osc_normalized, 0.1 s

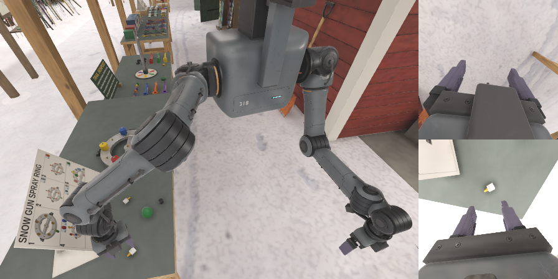R 331 -595 115, 0 0 -100, -29 96 0, 54. L 542 206 48, 0 0 -100, 0 -100 0, 94. Base. Camera 642 -354 832, -70 18 -69, 28 96 -3

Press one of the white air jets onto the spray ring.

[0.000, -0.006, -0.019, 0.034, 0.028, 0.153, 0.23, 0.000, 0.000, 0.000, 0.000, 0.000, 0.000, -1.00, 0.000, 0.000, 0.000]
